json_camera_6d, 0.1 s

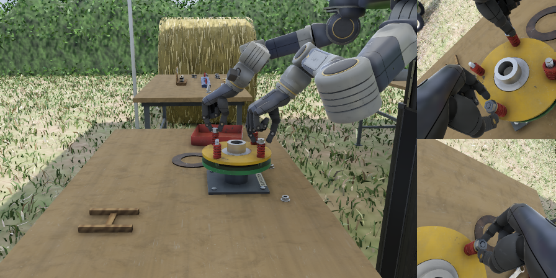R 20 -35 1086, 1 96 28, -91 -10 39, 4, tips 12 34 124, 16 60 124, 7 45 64, -10 43 56, -22 42 51. L 143 -3 973, 1 96 29, 100 1 -6, 14, tips 15 -26 124, 16 -68 125, 6 -43 74, -10 -40 66, -21 -40 59. Base. Camera 424, -1 -96 -28
{"right": {"position": [0.020, -0.035, 1.086], "rotation": [-0.405, 0.258, -0.877, -0.914, -0.102, 0.392], "gripper": 0.004, "thumb": [0.012, 0.034, 0.124], "index": [0.016, 0.060, 0.124], "middle": [0.007, 0.045, 0.064], "ring": [-0.010, 0.043, 0.056], "little": [-0.022, 0.042, 0.051]}, "left": {"position": [0.143, -0.003, 0.973], "rotation": [0.063, -0.290, 0.955, 0.998, 0.011, -0.063], "gripper": 0.014, "thumb": [0.015, -0.026, 0.124], "index": [0.016, -0.068, 0.125], "middle": [0.006, -0.043, 0.074], "ring": [-0.010, -0.040, 0.066], "little": [-0.021, -0.040, 0.059]}, "base": [0.000, 0.000, 0.000]}

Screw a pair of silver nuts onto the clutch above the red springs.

{"right": {"position": [0.019, -0.033, 1.082], "rotation": [-0.681, 0.206, -0.703, -0.732, -0.187, 0.655], "gripper": 0.000, "thumb": [0.022, 0.051, 0.118], "index": [0.018, 0.049, 0.121], "middle": [0.007, 0.045, 0.063], "ring": [-0.010, 0.043, 0.055], "little": [-0.022, 0.042, 0.051]}, "left": {"position": [0.142, -0.002, 0.972], "rotation": [0.020, -0.277, 0.961, 1.000, -0.001, -0.022], "gripper": 0.015, "thumb": [0.014, -0.026, 0.124], "index": [0.015, -0.067, 0.125], "middle": [0.006, -0.043, 0.074], "ring": [-0.010, -0.041, 0.066], "little": [-0.022, -0.040, 0.058]}, "base": [0.000, 0.000, 0.000]}
